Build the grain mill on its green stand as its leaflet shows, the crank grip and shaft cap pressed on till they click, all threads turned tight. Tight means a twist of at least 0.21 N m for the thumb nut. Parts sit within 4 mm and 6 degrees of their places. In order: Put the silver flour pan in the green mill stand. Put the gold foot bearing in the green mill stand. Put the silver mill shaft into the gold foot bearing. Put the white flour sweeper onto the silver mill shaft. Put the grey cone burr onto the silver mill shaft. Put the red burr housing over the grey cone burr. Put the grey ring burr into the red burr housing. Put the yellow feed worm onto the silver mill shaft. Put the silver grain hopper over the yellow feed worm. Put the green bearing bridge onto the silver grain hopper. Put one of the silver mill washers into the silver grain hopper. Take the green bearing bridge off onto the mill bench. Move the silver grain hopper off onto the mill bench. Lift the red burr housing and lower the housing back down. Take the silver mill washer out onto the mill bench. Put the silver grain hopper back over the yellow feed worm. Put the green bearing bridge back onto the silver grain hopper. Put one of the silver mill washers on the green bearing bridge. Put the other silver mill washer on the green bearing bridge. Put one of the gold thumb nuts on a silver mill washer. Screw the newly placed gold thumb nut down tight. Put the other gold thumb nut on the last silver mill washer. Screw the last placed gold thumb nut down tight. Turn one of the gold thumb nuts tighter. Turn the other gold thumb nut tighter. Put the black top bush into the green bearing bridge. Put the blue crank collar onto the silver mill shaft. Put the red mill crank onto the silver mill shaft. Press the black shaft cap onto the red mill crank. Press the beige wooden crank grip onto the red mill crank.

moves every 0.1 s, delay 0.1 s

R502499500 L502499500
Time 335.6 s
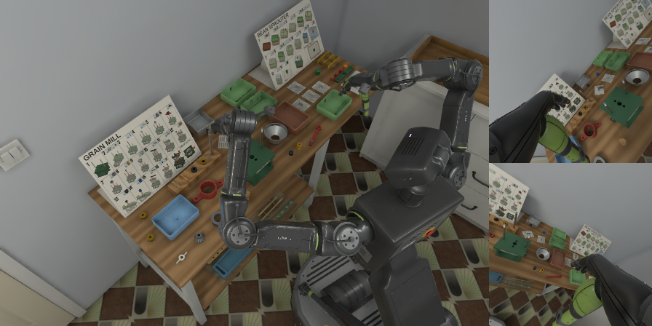C554 R586714466500600499449501586096t515488623i521606624m504606625r487607622l472604602e667691473 L485729441501600500551500414096t515512623i521394624m504394625r487393622l472396602e492727360

hold
Li501500500r500511501l500502501
Li502500500m501500500r500542494l502524507
L501498499i502500500m502500500r502563467l506554496
Lr503549448l507560468
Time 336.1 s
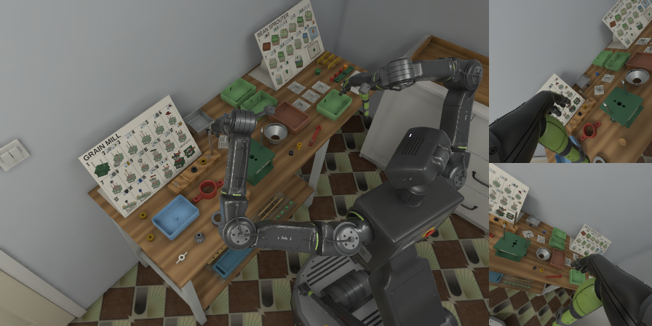C554 R586714467500600499449501586096t515488623i521606624m504606625r487607622l472604602e667691474 L485730441501600500551500414096t515512623i523395624m505394625r487425619l473412608e492727360

Ll505537455
Ll501510466
hold
Lt500502500i499499500m499497500r500499496l501500497
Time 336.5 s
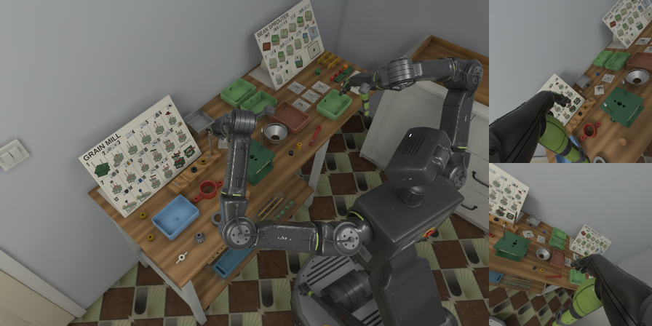C554 R586714467500600499449501586096t515488623i521606624m504606625r487607622l472604602e667691474 L485729441501600500551500414096t515512623i523394624m506394625r490460571l478462564e492727360

Lt499506498i499490495m498489498l501500499
Lm498489498
hold
hold
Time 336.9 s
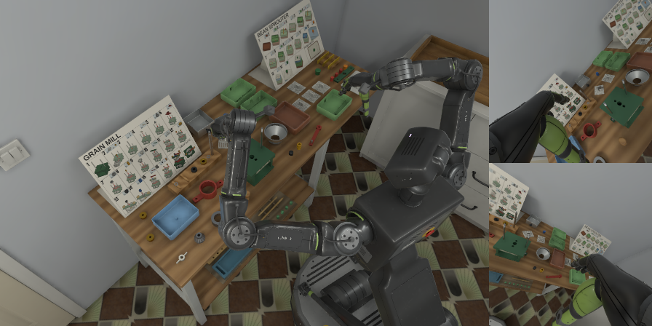C554 R586714467500600499449501586096t515488623i521606624m504606625r487607622l472604602e667691474 L485729441501600500551500414096t515517621i522390622m504384624r490459567l479462562e492727360

Lm500499500
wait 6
L503498499
hold
L503498500
L502498500
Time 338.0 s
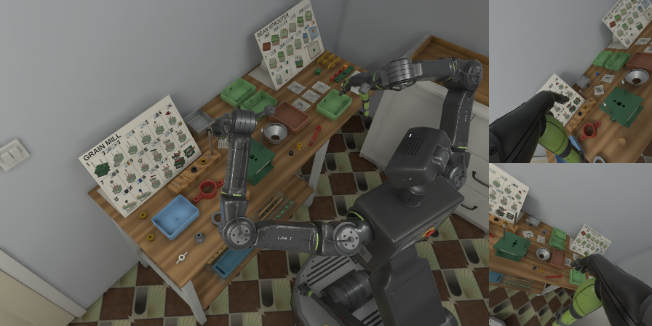C554 R586714467500600499449501586096t515488623i521606624m504606625r487607622l472604602e667691474 L486729441501600500551500414096t514518621i522389622m504382623r490459567l479462562e492727360

hold
hold
R510504508499501502500 L500502495501496500500
R520510519499502503500 L498507491503491500500
R529515528498503504500 L496510488504487500500
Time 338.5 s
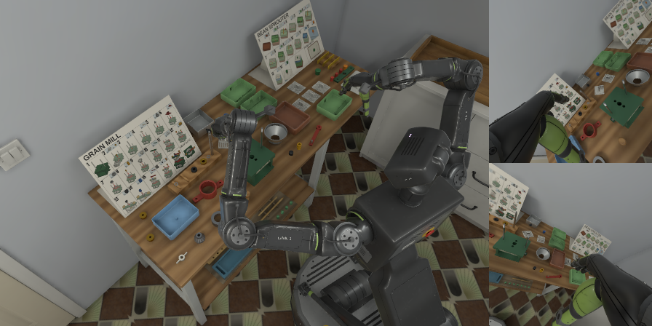C554 R587715468499600499449501586096t515488623i521606624m504606625r487607622l472604602e669692475 L485730440501600501553500415096t514518621i522389622m504382623r490459567l479462562e492727359

R533518533498503504500 L494512486505485500500
R535519536498504505500 L493513484505483499500
R535519536498504505500e542530507 L493513484505483499500
R536520536498504505500 L493514483506483499500
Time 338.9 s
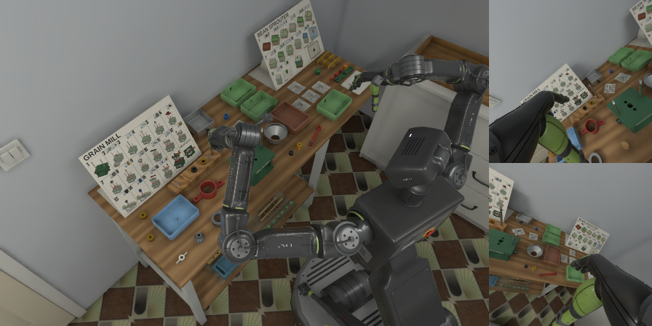C554 R598722480494600496453500588096t515488623i521606624m504606625r487607622l472604602e684704481 L483734435500600507568505427096t514518621i522389622m504382623r490459567l479462562e492732351

R536520536498504505500 L493514483506483499500
R536519536498504505500 L493514484505483499500
R536519536498504504500 L493514484505483500500
R535520536498503504500 L494514484505483500500
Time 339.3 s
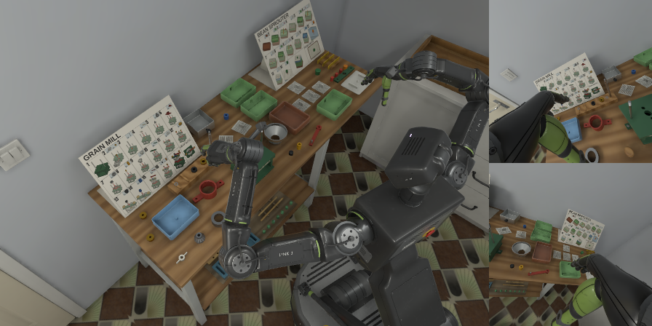C554 R615731498484598493459500591096t515488623i521606624m504606625r487607622l472604602e702719482 L479742428499599517587509451096t514518621i522389622m504382623r490459567l479462562e492738343

R533519535498503505500 L493514484505483499500
R529516530498503504500 L493514484505483499500
R523512523499503503500 L493515483505483499500
R512506511 L492514484505483499500
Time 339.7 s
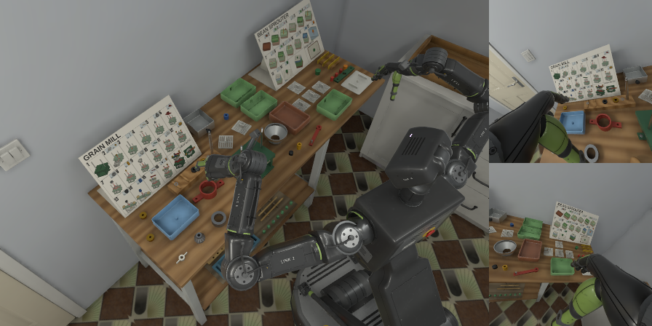C554 R627739512478597491463500593096t515488623i521606624m504606625r487607622l472604602e713732478 L476747422495597523595512472096t514518621i522389622m504382623r490459567l479462562e494742337

R503501503500501500500 L492513485505484499500
L494512487504486499500
L495509490503489500500
L498505495501494500500
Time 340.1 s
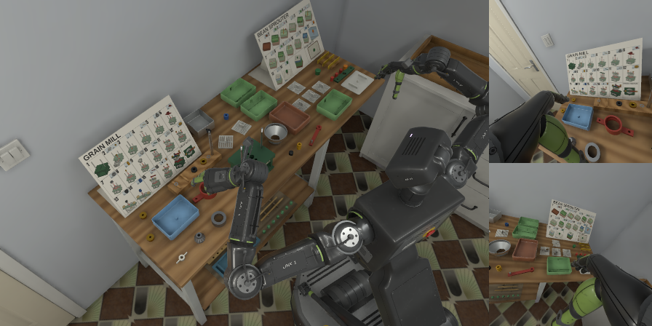C554 R631741516476597491465500594096t515488623i521606624m504606625r487607622l472604602e715734477 L472754415489595529599511500096t514518621i522389622m504382623r490459567l479462562e496745332

R501500500 L500501498
L500499500500500500500
hold
hold
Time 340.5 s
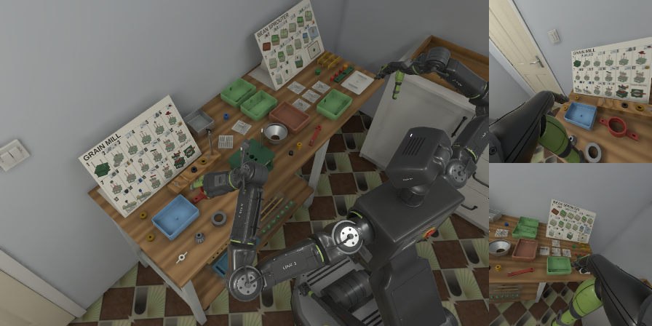C554 R631741516476597491465500594096t515488623i521606624m504606625r487607622l472604602e715734477 L471756414488595530599511505096t514518621i522389622m504382623r490459567l479462562e496746331

B503496500
B507489500
B513481500
B518474499
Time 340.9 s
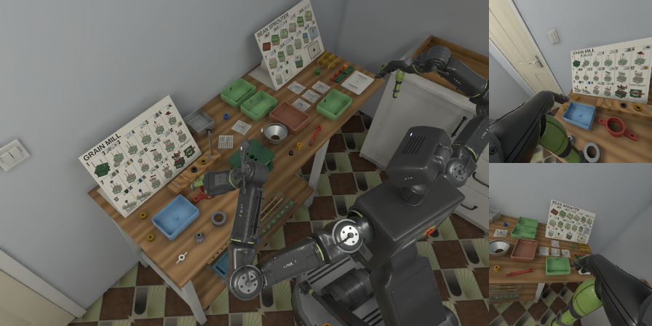C554 R632741518476597491465500594096t515488623i521606624m504606625r487607622l472604602e716734480 L472756416488595530599511506096t514518621i522389622m504382623r490459567l479462562e497746334

B523467499
B527461499
B530456499
B533451499
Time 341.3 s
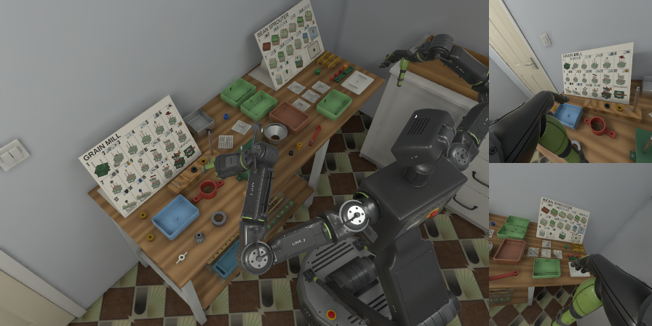C554 R641741536476597491465500594096t515488623i521606624m504606625r487607622l472604602e724734494 L481756434488595530599511505096t514518621i522389622m504382623r490459567l479462562e504745349

L501499500 B536448499
B538445499
L501499502 B539444499
B539442499
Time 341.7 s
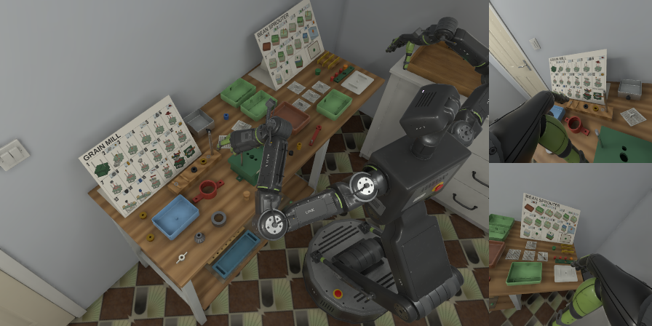C554 R653741561476597491465500594096t515488623i521606624m504606625r487607622l472604602e735734519 L493756459488595530599511505096t514518621i522389622m504382623r490459567l479462562e515746374

B539443499
B537446499
B536448499
B534451499
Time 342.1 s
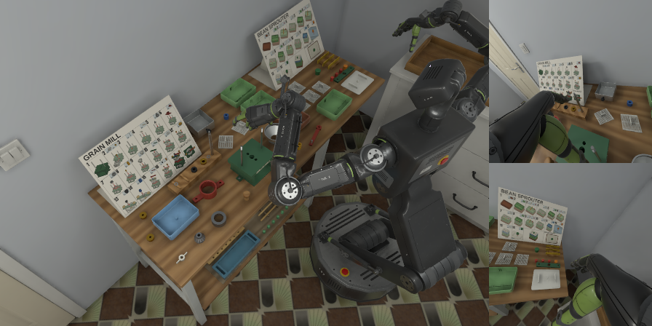C554 R667742589476597491466500594096t515488623i521606624m504606625r487607622l472604602e748734545 L506755487488595529599511504096t514518621i522389622m504382623r490459567l479462562e528746401

B530456499
B526462499
B522468499
B518474500
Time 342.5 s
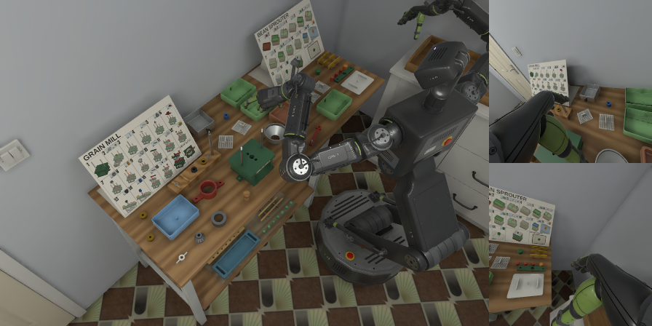C554 R677742609476597491466501594096t515488623i521606624m504606625r487607622l472604602e759734566 L516755508488595529599511504096t514518621i522389622m504382623r490459567l479462562e538746423

B513482500
B507489500
hold
B500499500
